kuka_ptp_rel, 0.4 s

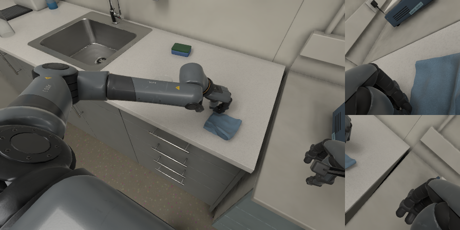R joints 125 90 -127 139 -118 52 -100, 420 -171 140, 0 0 -100, 100 4 0, 36, tips 17 20 123, 26 73 125, 6 73 124, -13 41 67. L joints 45 60 -64 109 51 -38 14, 593 110 16, 15 0 -99, -63 77 -9, 0, tips 17 -45 121, 24 -53 123, 6 -50 122, -13 -41 58. Torso joints 718. Camera 114 37 556, 54 31 -79, 50 -87 0

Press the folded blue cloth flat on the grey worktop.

R: PTP_REL {A1 0.04, A2 0.11, A3 -0.01, A4 0.10, A5 -0.03, A6 0.06, A7 0.00}
R: GRIP(37.1)
L: PTP_REL {A1 0.17, A2 0.31, A3 0.18, A4 0.43, A5 0.26, A6 -0.27, A7 0.05}
L: SET_index({index_x -0.1, index_y 1.2, index_z -0.2})
